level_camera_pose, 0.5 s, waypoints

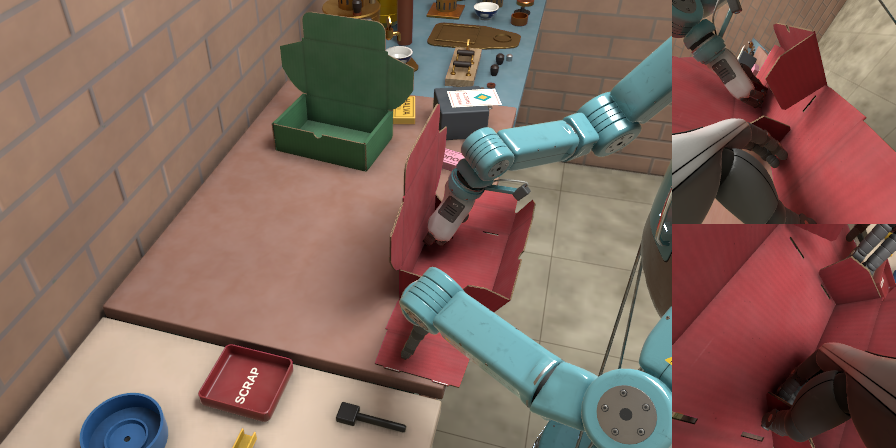R 166 835 973, 1 80 61, -66 46 -60, 3, tips 17 32 125, 20 46 121, 5 53 123. L 82 831 724, -27 96 8, -22 2 -97, 73, tips 15 -3 124, 21 -91 125, 4 -91 125. Base. Camera 849, -3 64 77, 100 5 0
R541709493501580561434546440003t500500500i500500500m500500500 L521708431473596508478502403073t500500500i500500500m500500500 B500500500

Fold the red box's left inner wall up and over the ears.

R543713494504579561436549441000t499520494i500501500m499501500 L525704426476596513477507403074t503503500i501504501m500498500
